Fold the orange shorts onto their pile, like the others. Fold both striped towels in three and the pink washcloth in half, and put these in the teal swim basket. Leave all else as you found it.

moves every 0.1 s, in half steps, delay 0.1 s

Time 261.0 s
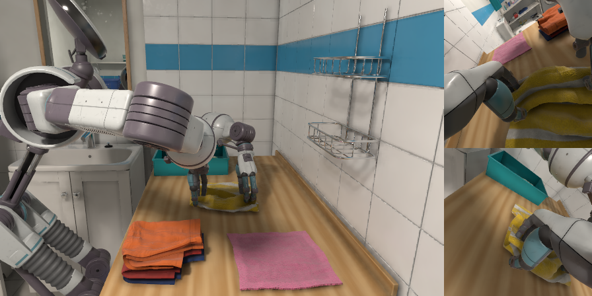C515 R477622531500600501513499599056t521520653i530596654m506596654e470523399 L523624539500600499476501597056t521480653i529402655m506404654e442569645

R500490500 L502510496502502500500
R500490500 L502508494502502500500
R500490502 L502506492502502500500
R502490502 L502504490
R502488502498502500500 L503502486500502500500
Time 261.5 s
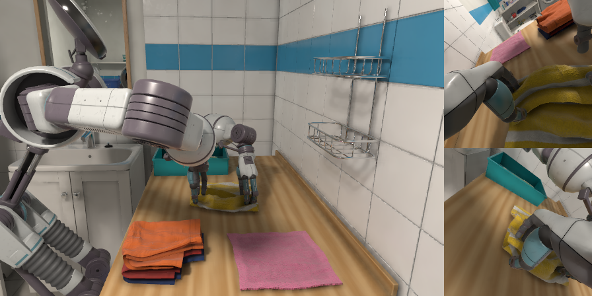C515 R477620531500600501513499599056t521520653i530596654m506596654e470522399 L524626538500600500477500597056t521480653i529404655m506404655e443570643

R502488500 L505500482
R500488502 L505500476
R500488502 L503500470
R500488502 L503500468500502500500
R502488502 L505500468
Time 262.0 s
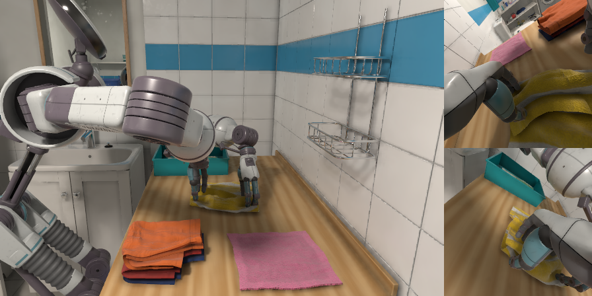C515 R477617531500600500514500599056t521520653i530596654m506596654e470520399 L525626532500600500478500598056t521480653i529404655m506404655e445570639

R502488502 L505500468
R502486504 L505500470
R502486508500502500500 L503500478e513494485
R501486514500504500500 L503496482
R501484520 L503486486
